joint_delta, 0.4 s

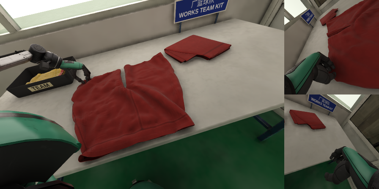R joints 130 61 -91 120 -100 80 -118, 527 -167 980, 0 7 -100, 100 1 0, 48, tips 15 15 124, 21 78 125, 4 78 125, -13 78 122, -27 80 109. L joints 65 106 -67 76 140 -61 -68, 407 627 816, -2 -4 -100, -90 43 0, 8, tips 15 -36 124, 22 -58 125, 4 -58 125, -12 -59 122, -28 -61 109. Torso joints 131. Base. Head 33 33. Camera 196 48 1163, 52 46 -72, 52 -84 -15

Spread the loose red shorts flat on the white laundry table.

R501498500499500501501501t500500500i501500500m500500500r500500500l500500500 L505507479482520490468502t499501501i500499500m500499501r500500500l500500500 B500500500 E500500
